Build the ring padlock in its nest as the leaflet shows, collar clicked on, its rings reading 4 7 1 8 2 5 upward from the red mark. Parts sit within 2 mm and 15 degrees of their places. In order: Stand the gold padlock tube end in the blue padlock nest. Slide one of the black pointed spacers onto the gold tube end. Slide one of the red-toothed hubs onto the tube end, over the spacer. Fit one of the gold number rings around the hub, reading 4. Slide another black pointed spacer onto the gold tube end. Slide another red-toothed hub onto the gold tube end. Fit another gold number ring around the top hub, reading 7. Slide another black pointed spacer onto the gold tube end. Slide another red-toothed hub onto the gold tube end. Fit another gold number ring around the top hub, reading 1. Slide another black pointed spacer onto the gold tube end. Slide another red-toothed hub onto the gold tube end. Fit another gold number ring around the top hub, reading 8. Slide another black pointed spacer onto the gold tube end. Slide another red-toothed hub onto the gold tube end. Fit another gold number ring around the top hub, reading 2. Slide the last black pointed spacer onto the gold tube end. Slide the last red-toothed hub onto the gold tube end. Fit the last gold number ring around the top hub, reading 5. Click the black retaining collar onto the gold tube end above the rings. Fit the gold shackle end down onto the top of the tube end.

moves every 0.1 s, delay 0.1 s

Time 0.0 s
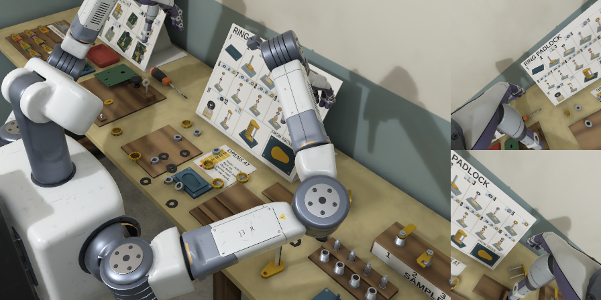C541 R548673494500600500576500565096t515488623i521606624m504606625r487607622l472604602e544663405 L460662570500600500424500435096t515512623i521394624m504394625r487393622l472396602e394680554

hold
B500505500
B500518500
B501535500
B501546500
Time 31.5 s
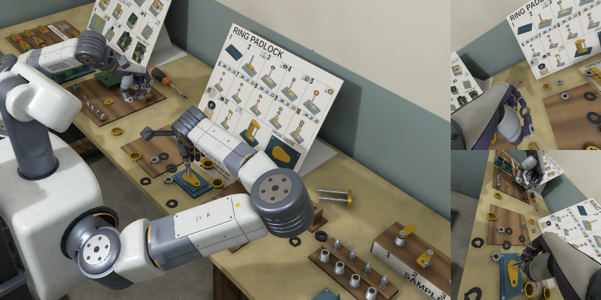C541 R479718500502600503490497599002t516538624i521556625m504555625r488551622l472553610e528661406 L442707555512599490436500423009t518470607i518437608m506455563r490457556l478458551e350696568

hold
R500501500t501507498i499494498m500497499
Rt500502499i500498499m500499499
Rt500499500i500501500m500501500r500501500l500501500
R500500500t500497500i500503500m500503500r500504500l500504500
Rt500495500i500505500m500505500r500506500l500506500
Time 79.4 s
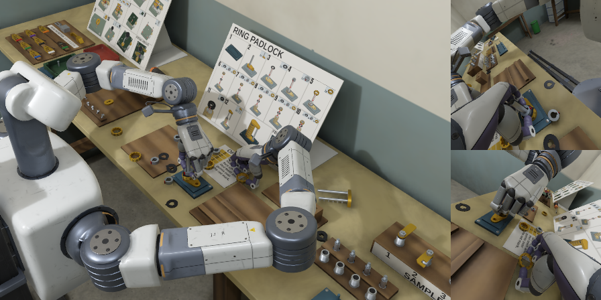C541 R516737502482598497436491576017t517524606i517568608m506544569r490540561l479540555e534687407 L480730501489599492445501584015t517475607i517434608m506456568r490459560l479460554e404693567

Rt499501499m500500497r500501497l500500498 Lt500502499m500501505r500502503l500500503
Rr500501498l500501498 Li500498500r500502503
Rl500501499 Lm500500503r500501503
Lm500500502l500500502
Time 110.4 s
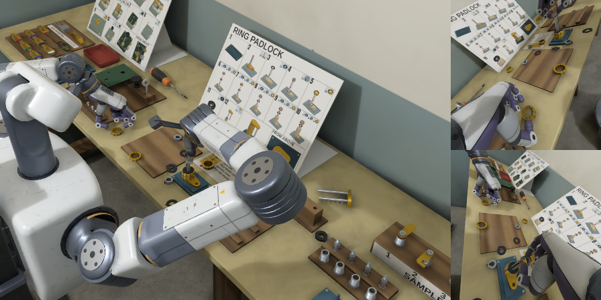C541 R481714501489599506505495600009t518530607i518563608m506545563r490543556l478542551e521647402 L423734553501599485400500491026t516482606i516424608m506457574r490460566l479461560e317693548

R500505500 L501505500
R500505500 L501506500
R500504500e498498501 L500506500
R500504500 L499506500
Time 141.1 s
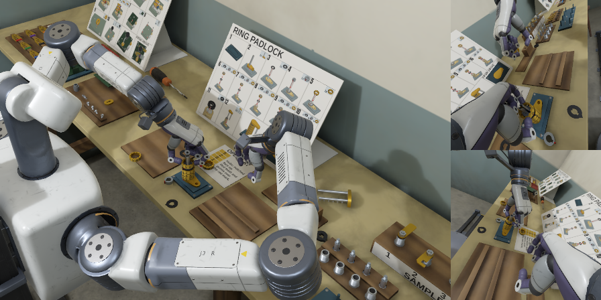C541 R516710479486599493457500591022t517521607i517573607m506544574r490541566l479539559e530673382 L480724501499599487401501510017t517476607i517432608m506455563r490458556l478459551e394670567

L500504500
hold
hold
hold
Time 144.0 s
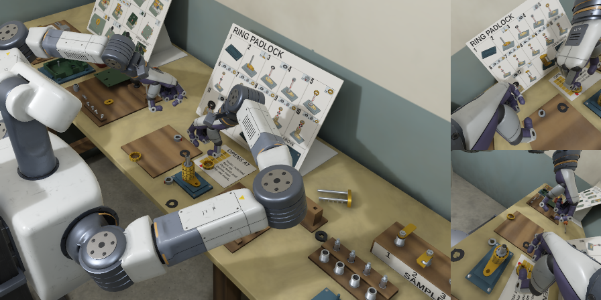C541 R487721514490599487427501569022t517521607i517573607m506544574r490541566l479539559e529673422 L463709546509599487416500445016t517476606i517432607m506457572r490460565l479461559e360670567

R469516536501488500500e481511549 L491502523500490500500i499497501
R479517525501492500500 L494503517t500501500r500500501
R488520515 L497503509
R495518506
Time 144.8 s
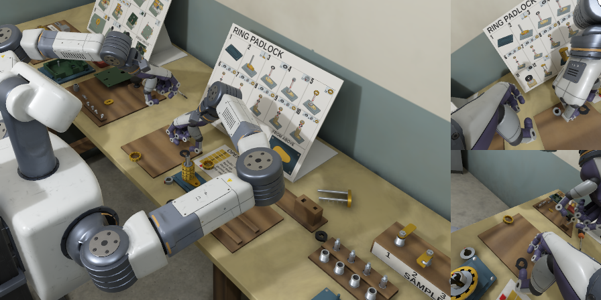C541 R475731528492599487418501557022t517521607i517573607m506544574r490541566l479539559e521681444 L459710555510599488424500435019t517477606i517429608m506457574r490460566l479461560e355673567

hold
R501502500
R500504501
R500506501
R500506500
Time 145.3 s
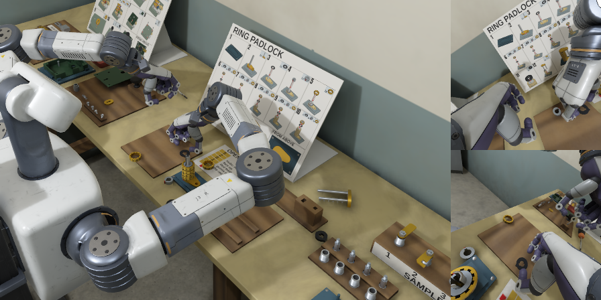C541 R475732528492599487418501557022t517521607i517573607m506544574r490541566l479539559e521681445 L459710555510599488424500435019t517477606i517429608m506457574r490460566l479461560e355673567

R501506500501500500500
R500506500
R500506500
R500506500
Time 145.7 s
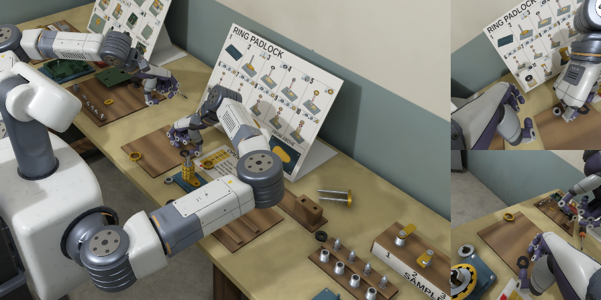C541 R475734528492599488418500557022t517521607i517573607m506544574r490541566l479539559e522683444 L459710555510599488424500435019t517477606i517429608m506457574r490460566l479461560e355673567

R500505500
R500504500
hold
hold
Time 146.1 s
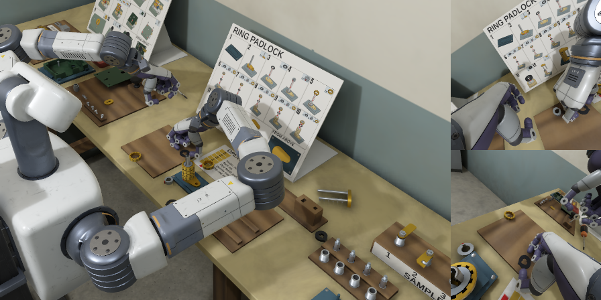C541 R475736528491599487418500557022t517521607i517573607m506544574r490541566l479539559e522684444 L459710555510599488424500435019t517477606i517429608m506457574r490460566l479461560e355673567

hold
Rt500505500i500495500
R500501500
Ri500495500
Ri500495500
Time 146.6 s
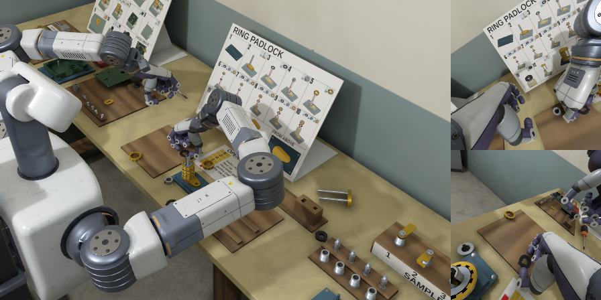C541 R475736528492599488418500557016t517525606i517568608m506544574r490541566l479539559e522684444 L459710555510599488424500435019t517477606i517429608m506457574r490460566l479461560e355673567

Rt500502500i500495500
Ri501495500 L500500500
Rt500500499i500498499
Rt500503498i500497498m500500497r500500497l500501498
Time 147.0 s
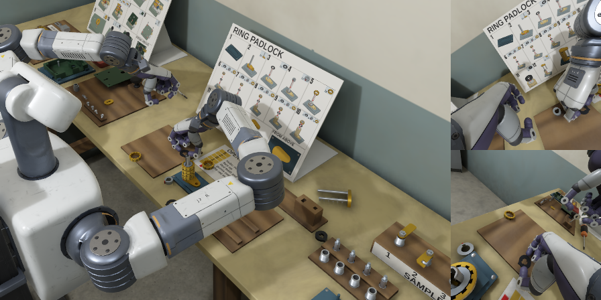C541 R475736528492599488418500557014t517525607i517565608m506544574r490541566l479539559e522684444 L459710555510599488424500435019t517477606i517429608m506457574r490460566l479461560e355673567

R500498500l501500497
R500490500t501504499i501495499m500500497r500500497l501501497e499492500
R501480499t500503499i501494498m500500497r500500497l501501498e499486498
R502471495t500502499i501495498m500500497l500500498e500482495
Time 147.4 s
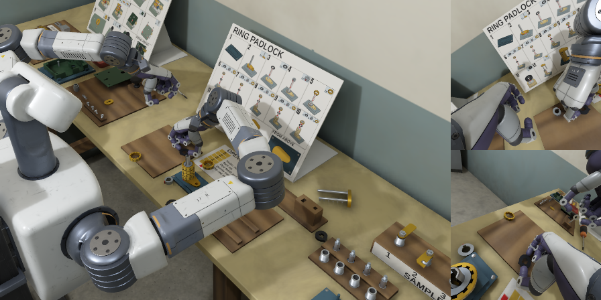C541 R475734528492599487418500557014t517526607i517566608m507544571r490541563l479540556e522683444 L459710555510599488424500435019t517477606i517429608m506457574r490460566l479461560e355673567

R503469492501503501500m500500497r500500497l500500498
R503473489502508501500m500500497r500501498l500501498
R504479487504514500500l500501499
R505482485505520499500
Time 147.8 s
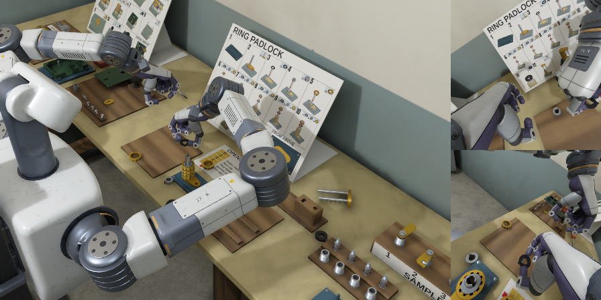C541 R476722524490599491424498564014t518526607i517566608m507544567r490541559l479541554e524675437 L459710555510599488424500435019t517477606i517429608m506457574r490460566l479461560e355673567

R507481481507526499500e510469452
R508478474509532498500
R509475470509534497500
R507476469509535496500i501495498
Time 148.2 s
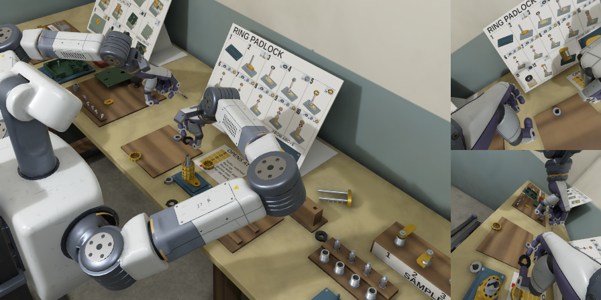C541 R480714515493600506455491589014t518526607i517566608m507544566r490541559l478541554e526660416 L459710555510599488424500435019t517477606i517429608m506457574r490460566l479461560e355673567

R505480474508532496500e471439456
R503486480507528496500t499503498m500500499r500501499l500500499e466444470
R503493485505523497500r500501498e470459482
R504499485503516497500e482477487
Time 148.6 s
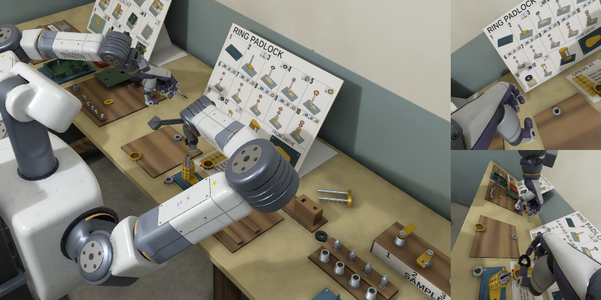C541 R482708507502599517491483598014t517526607i518566608m507544566r490542558l478541553e515639403 L459710555510599488424500435019t517477606i517429608m506457574r490460566l479461560e355673567

R505505486501510498500i501494497m500501499e492491490
R504512491e501501497
R502515496t500502499i501495498e504505503
R500511500500500500500t500501499m500500501r500500501e504504504
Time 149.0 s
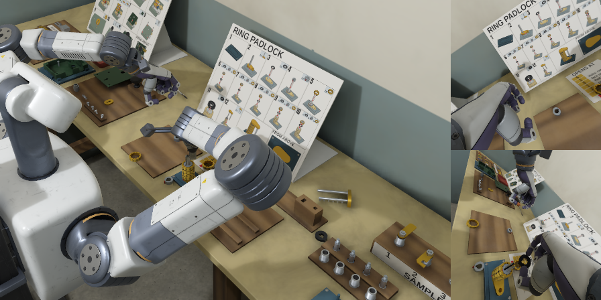C541 R483712503506598518499482598014t517526607i518566608m507545565r490542558l478541553e514638401 L459710555510599488424500435019t517477606i517429608m506457574r490460566l479461560e355673567

Rm500499502l501500501
Rr500499502
Ri500496499m500499502l501500502
hold
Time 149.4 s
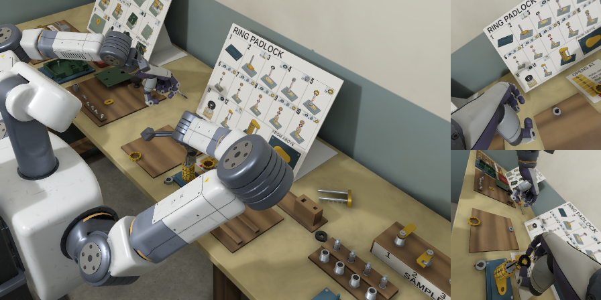C541 R483713503506598518499482598014t517526607i518566608m507544567r490541560l479540554e514638401 L459710555510599488424500435019t517477606i517429608m506457574r490460566l479461560e355673567

R498500499
R496501497
R495502496499501499500
R495502496
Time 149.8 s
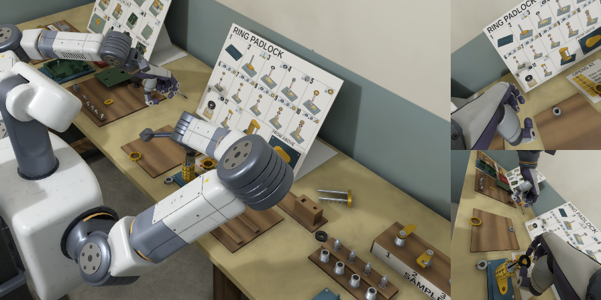C541 R482713502506598518500482598013t517526607i517566609m507543568r490541560l479541555e514638401 L459710555510599488424500435019t517477606i517429608m506457574r490460566l479461560e355673567

R495502497
R495501497499500500500
R495502497
R496503498
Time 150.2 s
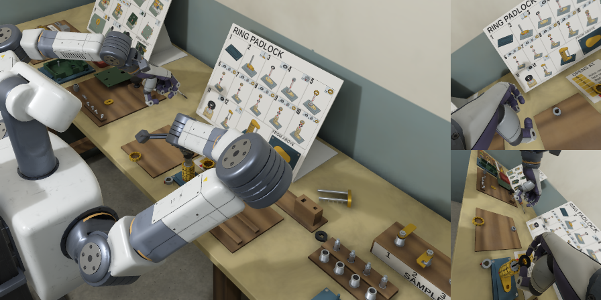C541 R480714501507598516500484599013t517526607i517566609m507543568r490541560l479541555e514638402 L459710555510599488424500435019t517477606i517429608m506457574r490460566l479461560e355673567

R498504499
R500504500
R501504501
R502504501498500502500
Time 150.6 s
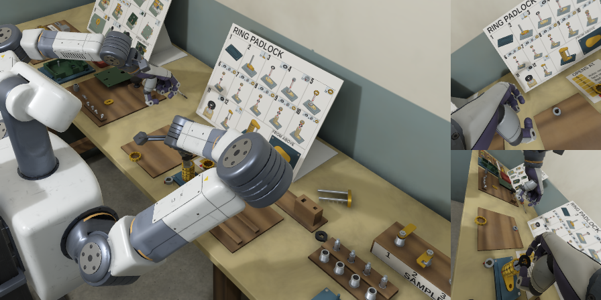C541 R480715501507598516500484599013t517526607i517566609m507543568r490541560l479541555e514638402 L459710555510599488424500435019t517477606i517429608m506457574r490460566l479461560e355673567

R501504501496501504500
R501504500494501507500e497497503
R501503500493500508500e499499503
R501502501495500506500
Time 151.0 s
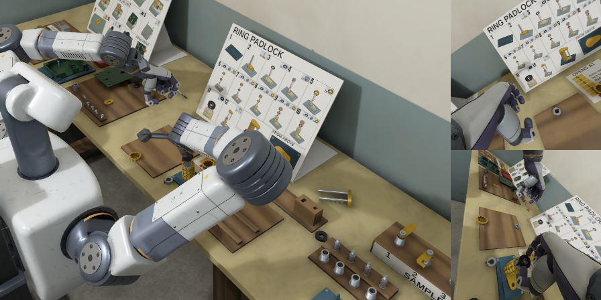C541 R480717501499600509501491600013t517526607i517566609m507543568r490541560l479541555e514638404 L459710555510599488424500435019t517477606i517429608m506457574r490460566l479461560e355673567

R500501500498500503500
hold
hold
R500500500
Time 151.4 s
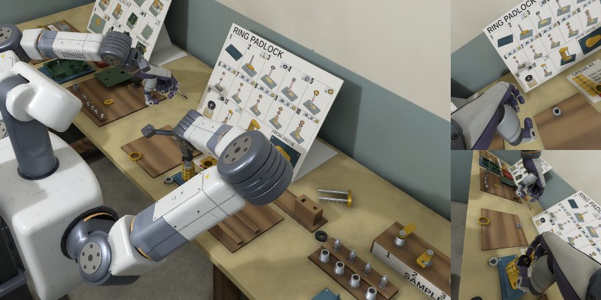C541 R480717501496600507502493600013t517526607i517566609m507543568r490541560l479541555e514638404 L459710555510599488424500435019t517477606i517429608m506457574r490460566l479461560e355673567

R501502500498499502500 L502503497
R501507501495498508500 L507510492
R501511501494497511500 L512519485
R501514501496498508500e510515505 L518528480
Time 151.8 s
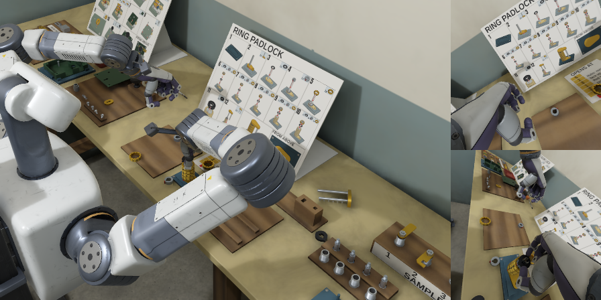C541 R480719501488599502500498600013t517526607i517566609m507543568r491541560l478541555e518643405 L461714552510599488424500435019t517477606i517429608m506457574r490460567l479461560e358673567

R501511500498499503500i501498499l501500500e503505504 L519531478
Rt499500500i500499500 L517533479
Rt500498500i500502500 L512531485
Rt499495500i499504500 L508528491
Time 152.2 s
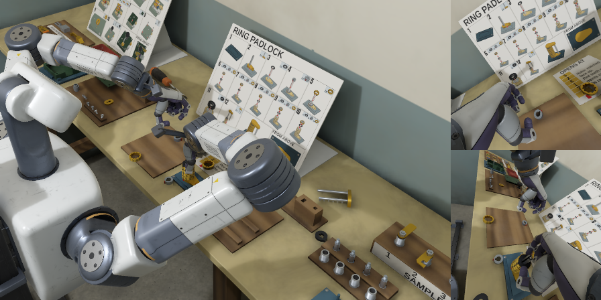C541 R480722501485599500499500600014t517526607i517566609m507543568r490541560l479541555e518644406 L468726545510599488424500435019t517477606i517429608m506457574r490460566l479461560e368674569

R500495501t500493501i499509500m500500501r500500501l500500501 L503519496e507503501
R499484501t500496500i499507499m500500504r500500502l500500502 L500510499
R501474499t499496500i499506499m500500505
R506468495500501500500m500500504r500500502l500500502
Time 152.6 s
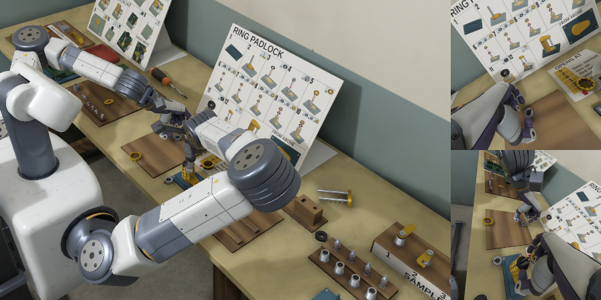C541 R480717501485599500499500600025t517519607i516574608m507543571r490541562l479541557e518644404 L469731544510599488424500435019t517477606i517429608m506457574r490460566l479461560e370675570

R510471493500505500500m500500503r500500502
R512481492500512500500e490487482
R516492489500520500500r500500502l500499501
R522498483500526500500e488488478
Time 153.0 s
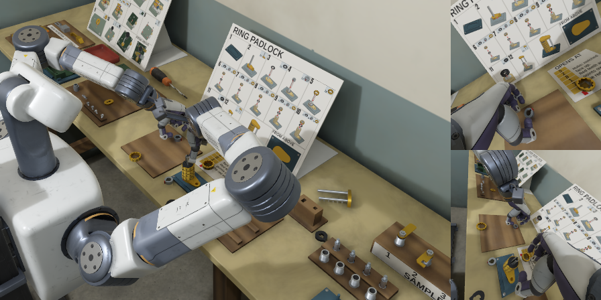C541 R484709498486599502514500599027t516517607i516576608m507543574r490541564l478540558e515640397 L469731544510599488424500435019t517477606i517429608m506457574r490460566l479461560e370675570

R530500478500531500500r500500502e496498474
R536501474500536501500r500499501l501500501e504509473
R538501473500537500500r500499501e504511477
R534501475499535500500l500500501e505512482
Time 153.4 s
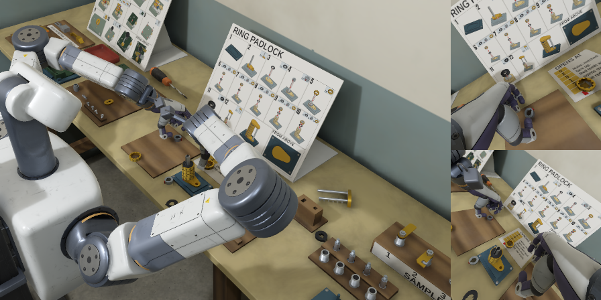C541 R498709488487599509556499583027t516517607i516576608m507543574r490540566l479540559e515642386 L469731544510599488424500435019t517477606i517429608m506457574r490460566l479461560e370675570

R528500480499531500500e504509491 L500500500
R519500486499527500500
R514501490499520500500
R512503491499511500500
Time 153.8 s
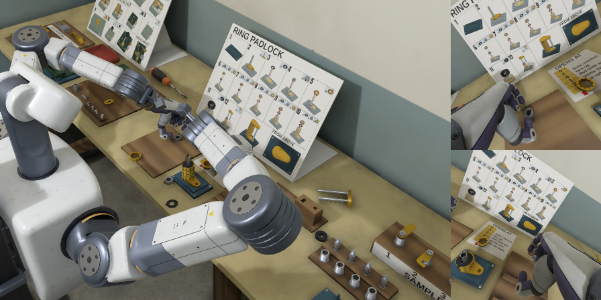C541 R506709482491599513582500557027t516517607i516576608m507543574r490540566l478540560e516643384 L469731544510599488424500435019t517477606i517429608m506457574r490460566l479461560e370675570

R511504493
R507503495500501499500
hold
hold
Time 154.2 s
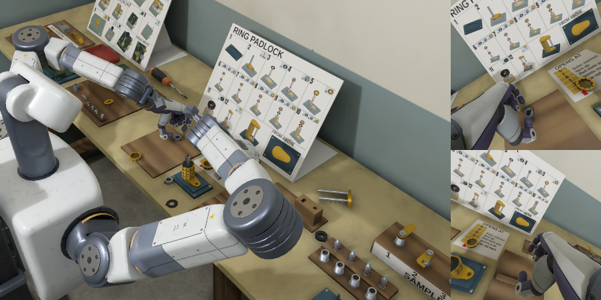C541 R510710480492599513584500554027t516517607i516576608m507543574r490540566l478540560e516644382 L469731544510599488424500435019t517477606i517429608m506457574r490460566l479461560e370675570

hold
hold
L500502500
L500504500
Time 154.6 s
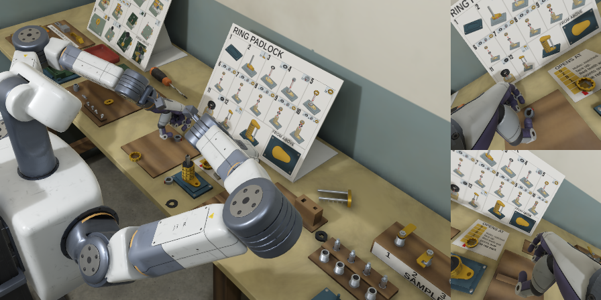C541 R509710480492599513584500554027t516517607i516576608m507543574r490540566l478540560e516644382 L469731544510599488424500435019t517477606i517429608m506457574r490460566l479461560e370675570

L500506500
L500506500
L500506500
L500506501
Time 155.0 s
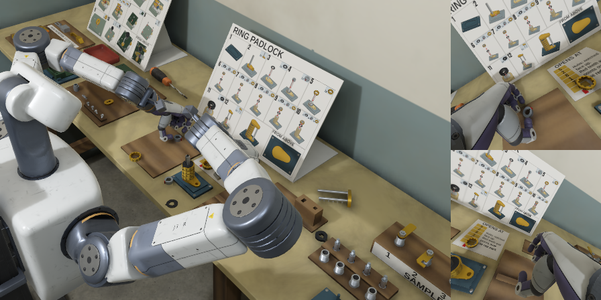C541 R509710480492599513584500554027t516517607i516576608m507543574r490540566l478540560e516644382 L469733544510599488424500435019t517477606i517429608m506457574r490460566l479461560e370676570

L500506501
L500506500
L500505500
L500504500
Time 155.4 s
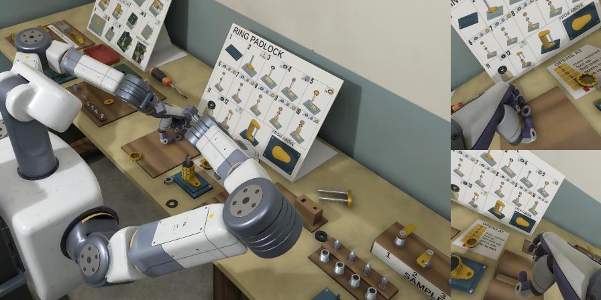C541 R509710480492599513584500554027t516517607i516576608m507543574r490540566l478540560e516644382 L469736544510599488424500435019t517477606i517429608m506457574r490460566l479461560e370677570

hold
L500501500
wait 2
Lt501495500i501505500
hold
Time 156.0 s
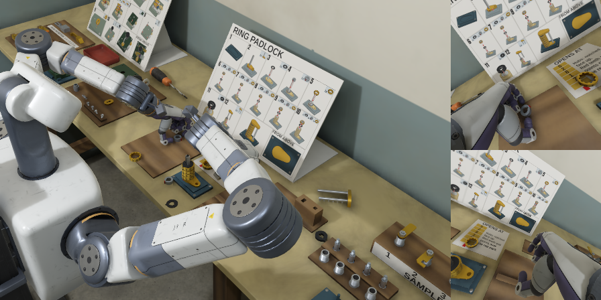C541 R509710480492599513584500554027t516517607i516576608m507543574r490540566l478540560e516644382 L469736544510599488424500435019t517477606i517429608m506457574r490460566l479461560e371677570

Li501505500
Li500505500
Lt500499500i500505500
Lt500498500i501505500
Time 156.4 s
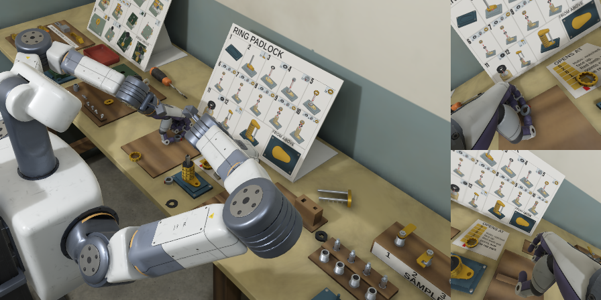C541 R509710480492599513584500554027t516517607i516576608m507543574r490540566l478540560e516644382 L469736544510599488424500435011t518472606i517436608m506457574r490460566l479461560e371677570

Lt499501500i500501499r500500499
Lt500498499i501503498m500500498r500500497l500500498
L500497500t500497498m500500497l500500497
L500489499t501495498i501505498m500500497r500500497
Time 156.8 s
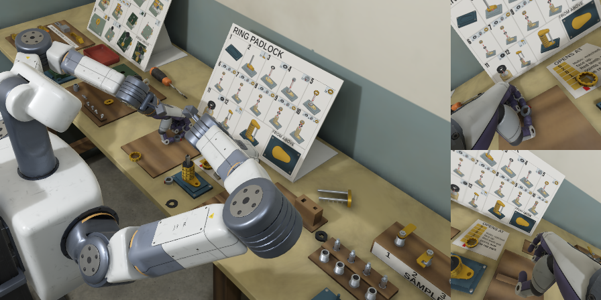C541 R509710480492599513584500554027t516517607i516576608m507543574r490540566l478540560e516644382 L469736544510599488424500435010t517472606i518437608m506457573r490460565l479461559e371677570

L501482496500501500500m500500497r500500497l501500497
L503480492500504500500t500499500i500503499m500500497r500500497
L504483489500510500500m500500497l500499498
L504488488500518500500r500499499
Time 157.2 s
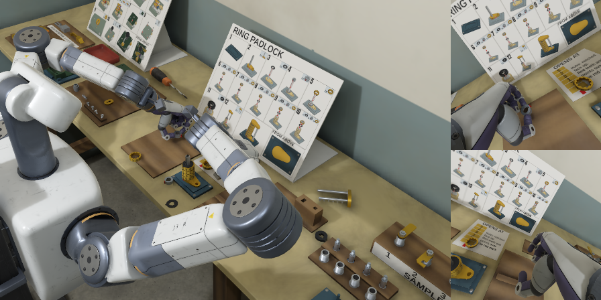C541 R509710480492599513584500554027t516517607i516576608m507543574r490540566l478540560e516644382 L469731542510599488422500437009t518471606i518437608m506457569r490460561l479461556e371675570

L505491486500525501500m500499499e497497499
L507490480499532500500e500497499
L510487473499537500500
L511486469500540500500
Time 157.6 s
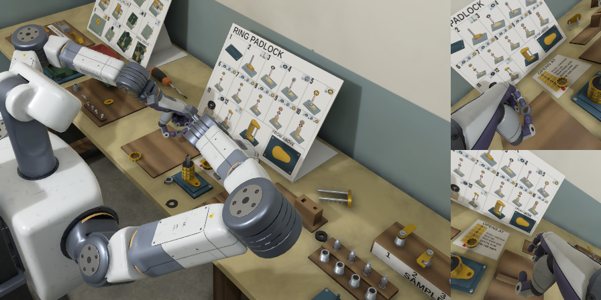C541 R509710480492599513584500554027t516517607i516576608m507543574r490540566l478540560e516644382 L472726535504599485405499470009t518471606i518437608m506456567r490459560l479460555e371674569

L512485468500542500500
L512485468500542500500t500498499i501504499r499499499
L512485467499542500500i501505498m500500499l500499499
L511486467499542500500t500497498m500500498r500499498l500499498e539505498
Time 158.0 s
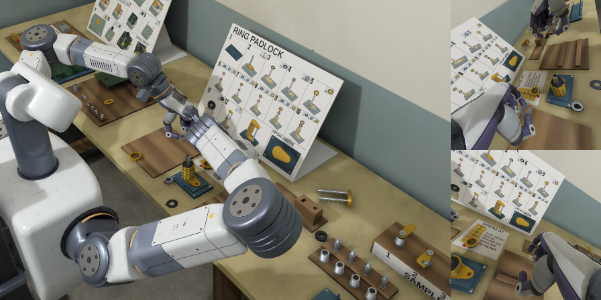C541 R509710480492599513584500554027t516517607i516576608m507543574r490540566l478540560e516644382 L476720522495599485403499525009t518471606i518437608m506456567r490459560l479460554e382675570

L511486467499542500500m500500497r500499498
L511485467500542499500r500499498
L510486469500541500500l500500499
L508489475500537500500t499499499e545504487
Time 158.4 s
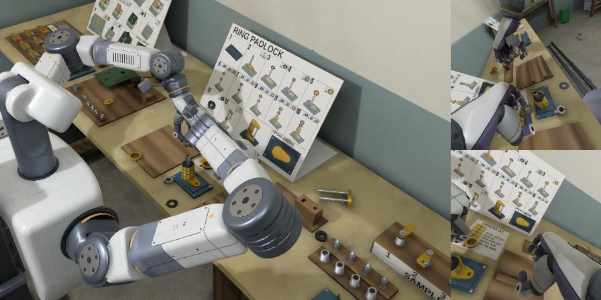C541 R509710480492599513584500554027t516517607i516576608m507543574r490540566l478540560e516644382 L479715511489599489427499568009t518470606i518437608m506456565r490458558l478459553e395676568

L506493481500531500500t499500499i500503499m500500501r500500501l500500501e537502487
L504496487500525500500m500500502e528503489
L503500490500518500500m500500503r500501502l501501502e522504491
L504506490e514504494
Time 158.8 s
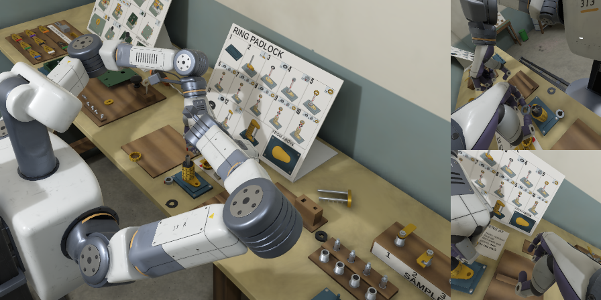C541 R509710480492599513584500554027t516517607i516576608m507543574r490540566l478540560e516644382 L482711503485599495467500594009t517471606i518437608m506456566r490458559l478459553e413678562

L503508490e509502496
L502505494
hold
L500501500
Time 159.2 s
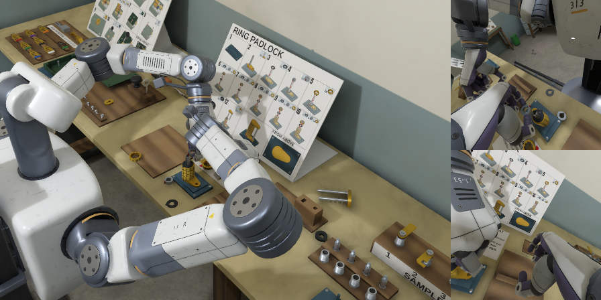C541 R509710480492599513584500554027t516517607i516576608m507543574r490540566l478540560e516644382 L483713500485599496471499596009t517471606i518437608m506456567r490459560l479460554e415679561

hold
hold
L498500500499500500500
L496501501
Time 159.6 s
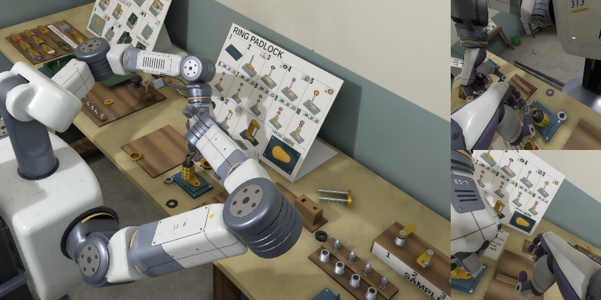C541 R509710480492599513584500554027t516517607i516576608m507543574r490540566l478540560e516644382 L483714500485599496470499596009t517471606i518437608m506456567r490459560l479460554e415679561

L495502502498500500500
L494503502
L494503502498500499500
L494503501
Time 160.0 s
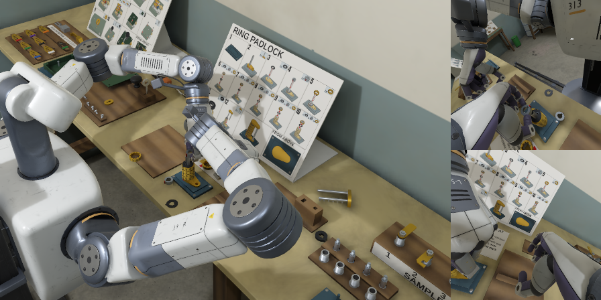C541 R509710480492599513584500554027t516517607i516576608m507543574r490540566l478540560e516644382 L481714500485599494471501596009t517471606i518437608m506456567r490459560l479460554e412681563

L496503501499500500500
L498504501
L500505501499500500500
L500505500
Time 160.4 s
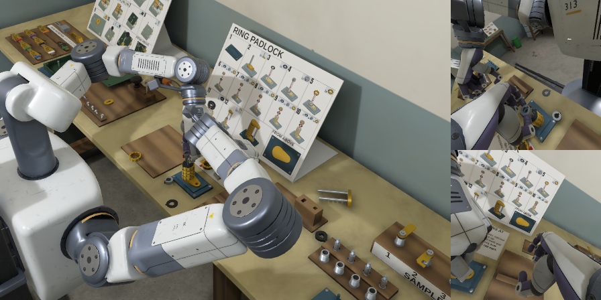C541 R509710480492599513584500554027t516517607i516576608m507543574r490540566l478540560e516644382 L480716501486599493470503596009t517471606i518437608m506456567r490459560l479460554e411682564

L500504500
L500503500
L500504500
L500505500
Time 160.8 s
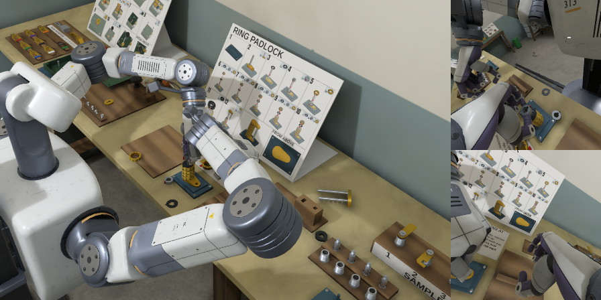C541 R509710480492599513584500554027t516517607i516576608m507543574r490540566l478540560e516644382 L480717501486599492471504596009t517471606i518437608m506456567r490459560l479460554e411683564

L500504500
hold
hold
L500503500500499501500
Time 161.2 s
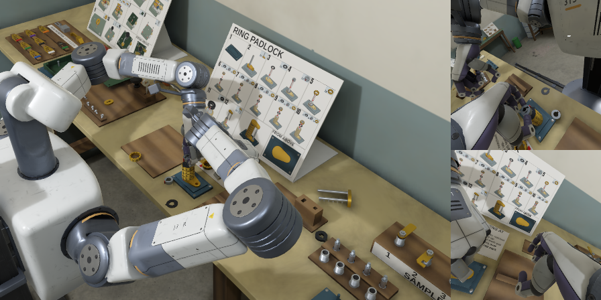C541 R509710480492599513584500554027t516517607i516576608m507543574r490540566l478540560e516644382 L480719501486599492471504595009t517471606i518437608m506456567r490459560l479460554e411684564

L500507500500498501500
L500509500500498501500
L500508500500498501500t500499500r500500501
L500505500t500499500i500501500r500500501
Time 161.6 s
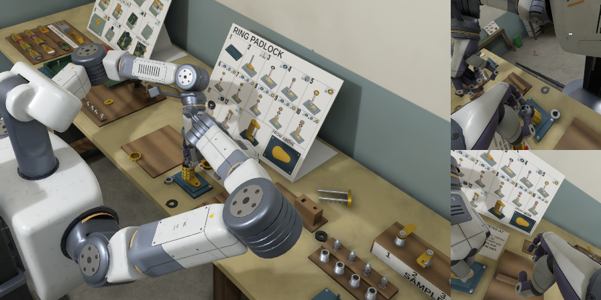C541 R509710480492599513584500554027t516517607i516576608m507543574r490540566l478540560e516644382 L480721501485598492468503595009t517471606i518437608m506456567r490459560l479460554e410685564

Lt500501500i500499500r500500499
Lt500504501i500497500r500500499
Lt499506501i499495500
Lt499507500i499493499m500501503r500500502l500500502
